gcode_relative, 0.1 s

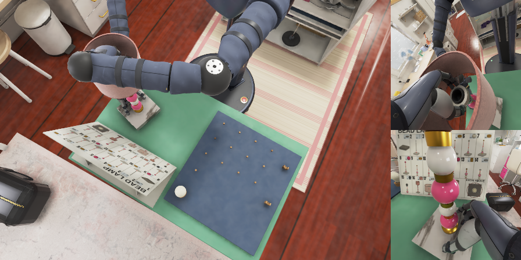R 550 41 43, -13 57 -81, 97 23 0, 58, tips 16 -3 125, 15 97 126, 6 43 75, -10 41 66, -22 39 59. L 548 56 354, 0 0 -100, 58 82 0, 48, tips 16 -15 124, 23 -78 125, 6 -78 125, -10 -42 56, -22 -42 51. Base. Camera 602 554 1081, -18 -24 -95, -80 60 0

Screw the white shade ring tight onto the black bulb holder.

T1 G91 G1 X0.0 Y0.0 Z0.0 A0.0 B0.0 C0.0 S43.6
T2 G91 G1 X0.0 Y0.0 Z0.0 A-0.1 B-0.2 C-11.5 S33.1
